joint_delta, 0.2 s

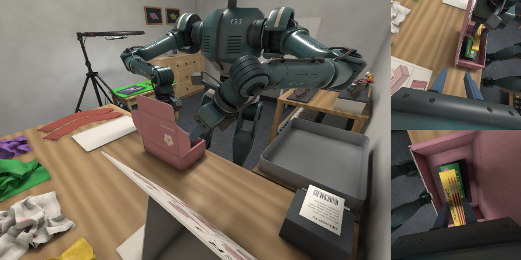R joints 72 24 -87 96 73 -88 -12, 437 -57 95, -1 0 -100, 99 -10 -1, 29. L joints 72 42 -70 80 106 -77 -62, 529 145 193, -5 -58 -82, -100 9 0, 40. Torso joints 438. Base. Camera 886 370 450, -72 -48 -51, -55 84 -2

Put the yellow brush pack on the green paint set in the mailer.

R505463489468500512506497 B500500500
